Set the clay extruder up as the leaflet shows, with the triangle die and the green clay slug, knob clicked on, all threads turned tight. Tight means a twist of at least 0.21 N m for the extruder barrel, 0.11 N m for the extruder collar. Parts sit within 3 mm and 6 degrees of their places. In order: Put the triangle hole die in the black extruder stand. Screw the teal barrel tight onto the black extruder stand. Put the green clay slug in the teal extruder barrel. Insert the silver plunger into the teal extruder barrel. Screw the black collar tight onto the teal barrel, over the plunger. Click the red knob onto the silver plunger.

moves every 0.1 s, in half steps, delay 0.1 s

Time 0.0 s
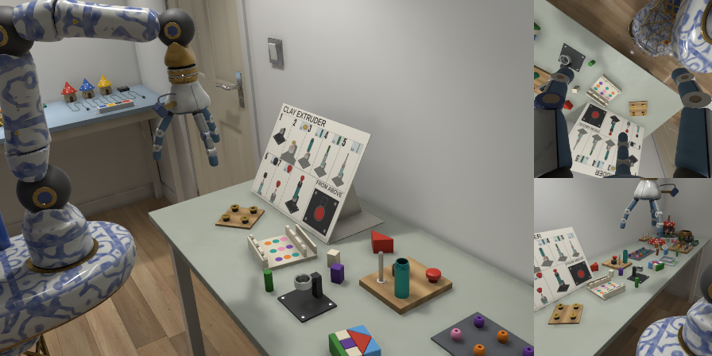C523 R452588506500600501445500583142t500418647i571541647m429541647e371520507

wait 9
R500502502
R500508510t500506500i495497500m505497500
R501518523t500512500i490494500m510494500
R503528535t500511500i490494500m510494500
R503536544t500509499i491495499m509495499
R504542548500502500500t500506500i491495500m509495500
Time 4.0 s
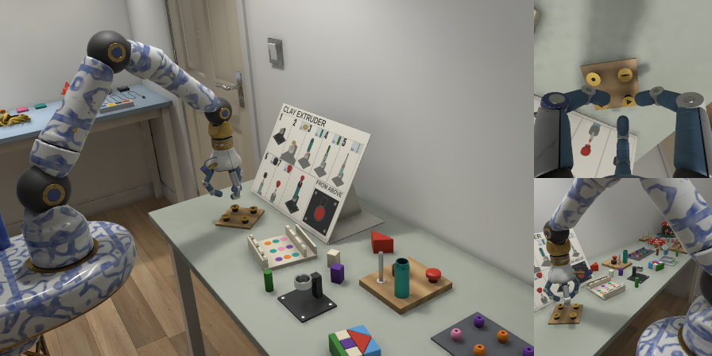C523 R458653583499600499449500586038t500472633i523513632m477513632e406540546

R503522533
R501516525
R501508515
R501502504
hold
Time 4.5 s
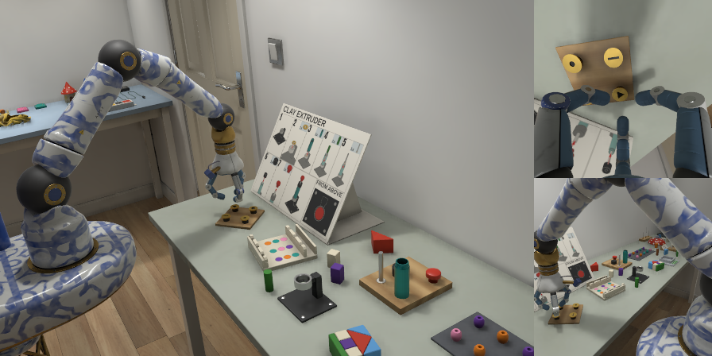C523 R458658591500600500449500586039t500472633i524514633m476514633e409546552

R500500498500502500500
hold
hold
R500508498
R502520498
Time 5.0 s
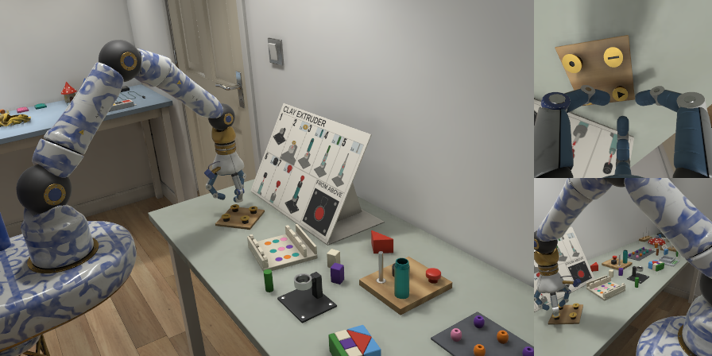C523 R458659591500600500450500587039t500472633i524514633m476514633e409546552

R504528499
R502530498
R500524500
R500518500
hold
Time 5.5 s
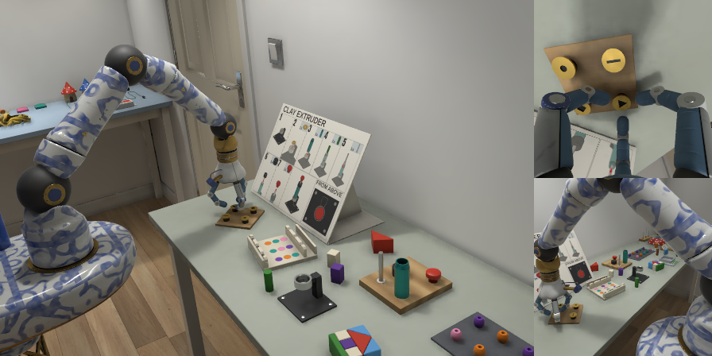C523 R459665591500600500450500587039t500472633i524514633m476514633e411549554

hold
hold
Rt500504500i498499500m502499500
Rt500506500i496498500m504498500
Rm504498500
Rt500504500i496498500m504498500
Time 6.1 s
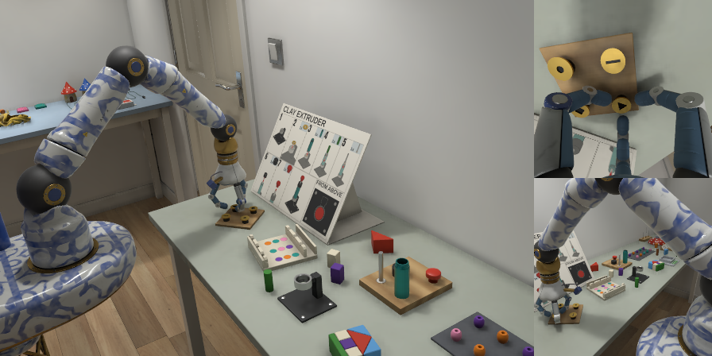C523 R459666591500600500450500587036t500474633i523513633m477513633e412550554

Ri496497500m504497500
Rt500503500i496497500m504497500
Rt500503500i496497500m504497500
Rt500504500i495498500m505498500
Rt500500499i499500499m501500499
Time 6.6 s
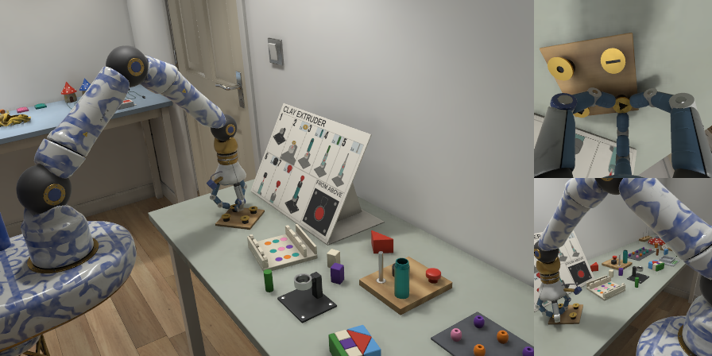C523 R459666591500600500450500587023t500480633i517509633m483509633e411550554

Rt500501498i497498497m504498497
R500498498t500502497i495497496m505497496
R505480487500498500500t500503499
R510462471500496500500i496498498m503498498e490474480
R522448445500494500500t500502499i497498499m502498499e491466463
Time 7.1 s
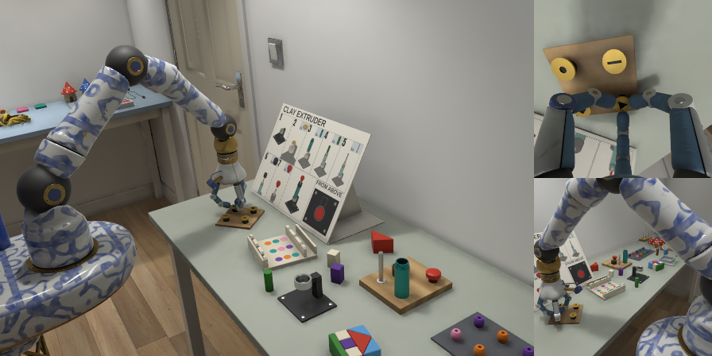C523 R459665590500600500450500586021t500480632i515509632m485509632e411549553

R531446423500492500500e497464448
R535450409500490500500e500466443
R536454405500490500500
R537458403498490500500
R539460404498490500500
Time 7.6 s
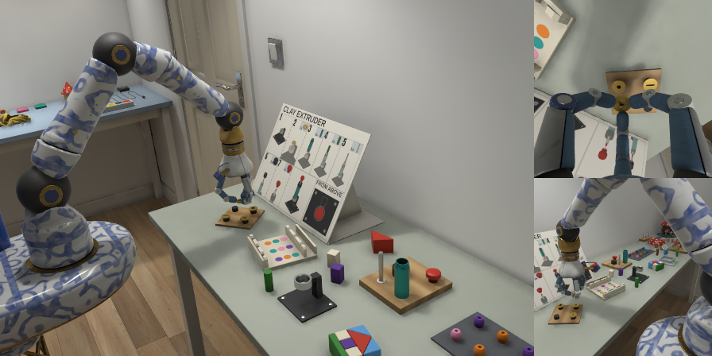C523 R467651570500600500443500582021t500480632i515508632m484508632e410539540

R539464402500490502500
R539466400500490502500
R539468400498492500500
R539472400498492500500
R539476400500490500500
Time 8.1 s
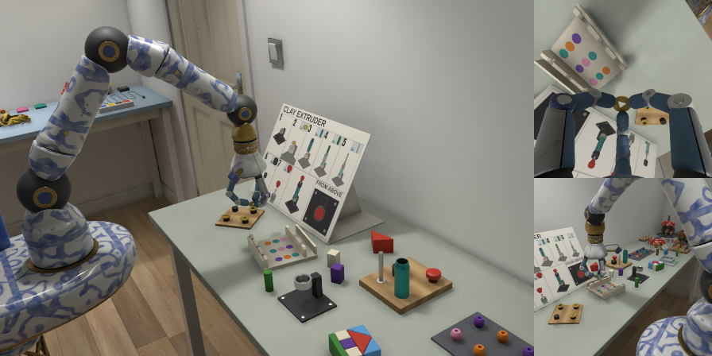C523 R476642546500600500437500577021t500480632i515508632m484508632e411535526

R540480398500490500500
R540482398498492500500
R540488398498492500500e523512468
R540494398500490500500e527516467
R540498396500490500500e531522461
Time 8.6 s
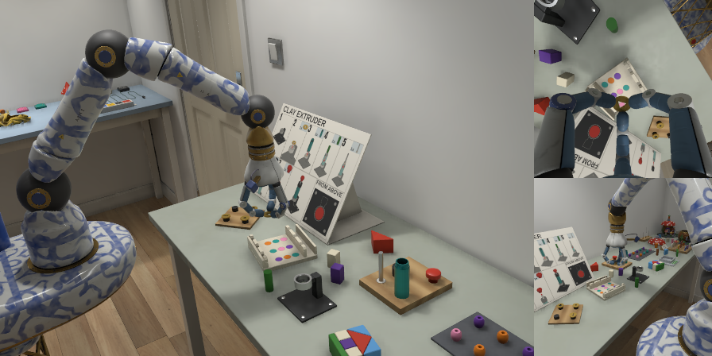C523 R488636516500600500430500571021t500480632i515508632m484508632e416537515

R540504396500492500500
R540512398498492500500t500503499i498497498
R537522401498490498500
R535530409500492498500
R527532428500494500500t500503498i497497498m503498498
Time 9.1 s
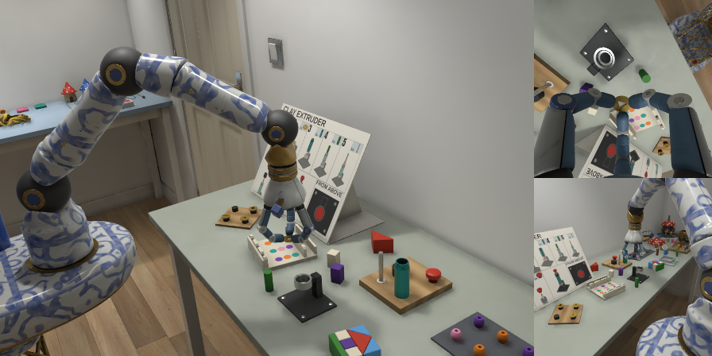C523 R498639488500600500424500564021t500480633i515508632m484508632e425545503

R519530449498494500500m504497498
R510516473
Ri498499499m502498499
R500500500
hold
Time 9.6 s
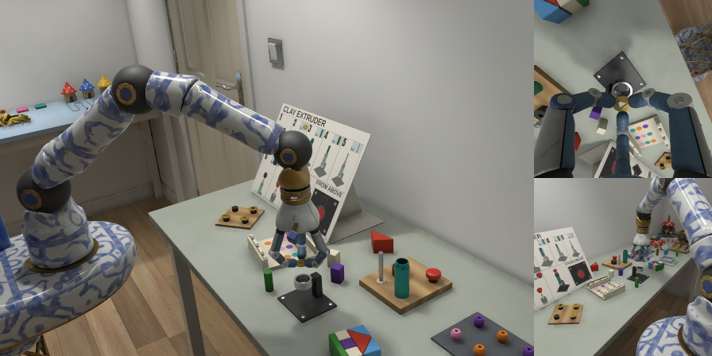C523 R503644476500600500421500561021t500480633i516507632m484508633e431551497

R500502500
R500510502500504498500
R499524504500508500500
R499534504500508500500
R502538502500506500500
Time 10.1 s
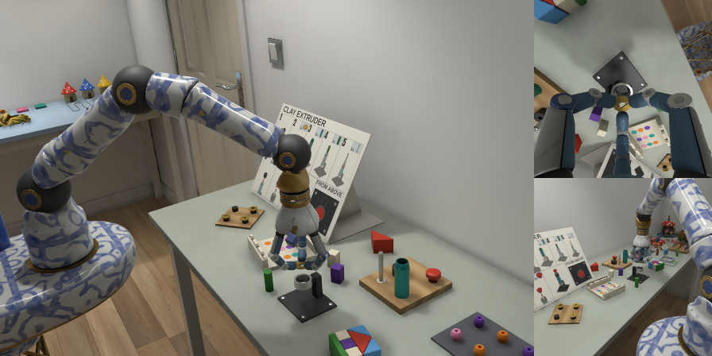C523 R503647477500600500423500564021t500481632i516508633m484508633e431552497

R500530502
R500520500
R498510500
R500504500
Rt500502499i497498498m503498498
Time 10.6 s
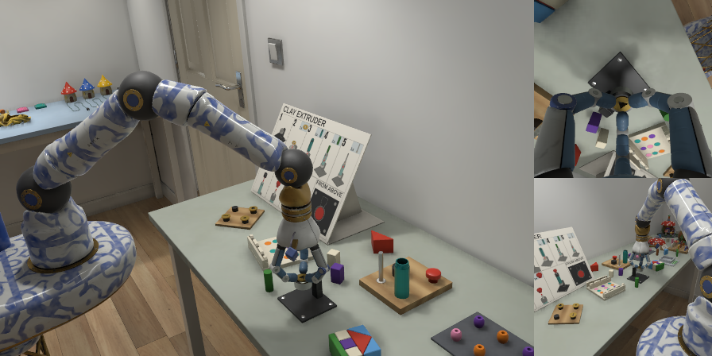C523 R503654477500600500424500566021t500481632i516508633m484508633e433555497

hold
Rt500501499i498499498m502499498
Rt500501500i499500500m501500500
Rt500499500i501500500m499500500
Ri501501500m499501500
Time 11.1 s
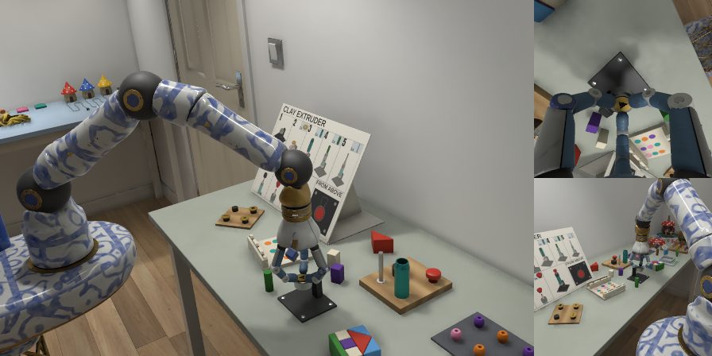C523 R503654477500600500424500566021t500481632i516508633m484508633e433555497

Rt500497500i502501500m498501500
Rt500493500i507505500m493505500
Rt500491500i509506500m491506500
hold
Ri504503500
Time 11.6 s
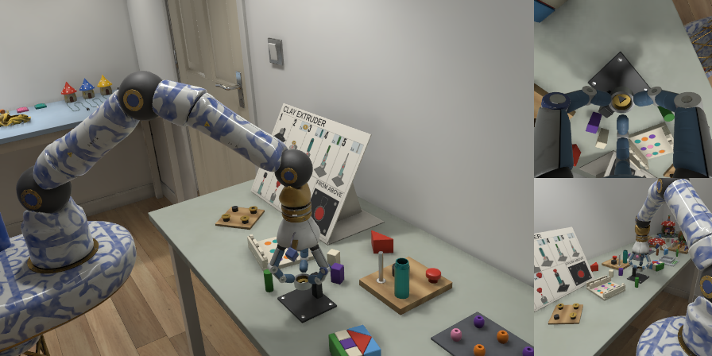C523 R503654477500600500424500566038t500472632i523513633m477513633e433555497

hold
hold
hold
R494480511500498500500
R486462528500494500500
R472458555500490500500
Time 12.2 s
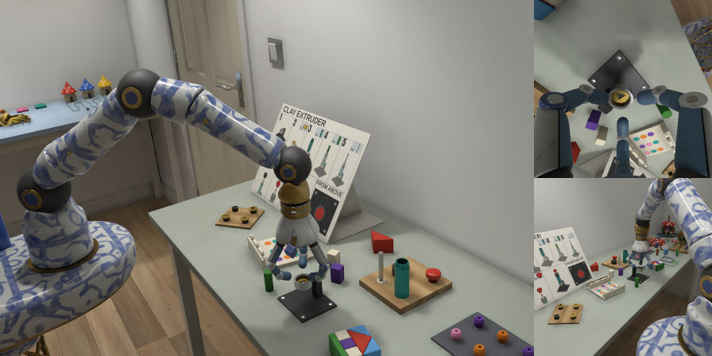C523 R502651479500600500424500565043t500470632i525514633m474514633e432554497

R461464580500488500500
R454470593500486500500e457452548
R451476596502486502500
R451480598502486502500
R451480598500486502500
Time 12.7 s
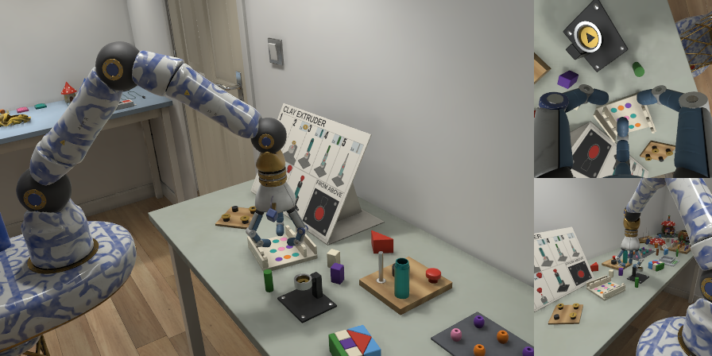C523 R491643501500600500417500555043t500470632i525515633m474515633e422541507

R451482598500486500500
R451484598502486502500
R451486598502486502500
R451486598500486500500
R451488598500486500500
